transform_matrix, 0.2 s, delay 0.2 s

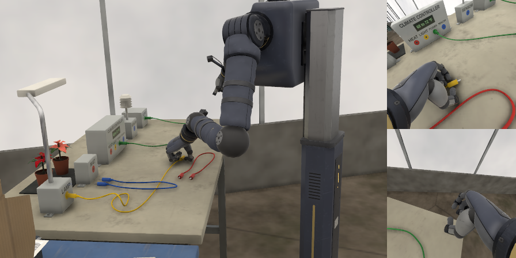R 552 -440 132, 41 16 -90, 36 -93 0, 13, tips 17 27 106, 17 67 108, 6 43 74, -10 40 66, -21 39 59. L 382 129 -4, 4 -33 -94, -99 -13 0, 12, tips 18 -28 106, 17 -66 108, 6 -43 74, -10 -40 66, -22 -39 60. Base. Camera -533 1480 571, 52 -81 -27, -85 -52 -4
right matrix: 0.838 0.361 0.409 0.552 0.324 -0.933 0.160 -0.440 0.439 -0.002 -0.898 0.132; gripper: 0.013; thumb: 0.017 0.027 0.106; index: 0.017 0.067 0.108; middle: 0.006 0.043 0.074; ring: -0.010 0.040 0.066; little: -0.021 0.039 0.059
left matrix: 0.121 -0.992 0.043 0.382 -0.936 -0.128 -0.326 0.129 0.329 -0.001 -0.944 -0.004; gripper: 0.012; thumb: 0.018 -0.028 0.106; index: 0.017 -0.066 0.108; middle: 0.006 -0.043 0.074; ring: -0.010 -0.040 0.066; little: -0.022 -0.039 0.060
base: 0.000 0.000 0.000

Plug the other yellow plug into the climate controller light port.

right matrix: 0.838 0.361 0.409 0.553 0.324 -0.933 0.160 -0.440 0.439 -0.002 -0.898 0.132; thumb: 0.016 0.027 0.106
left matrix: 0.122 -0.992 0.042 0.381 -0.937 -0.129 -0.325 0.130 0.328 0.001 -0.945 -0.006; gripper: 0.003; thumb: 0.017 -0.032 0.106; index: 0.018 -0.057 0.108; little: -0.021 -0.039 0.059
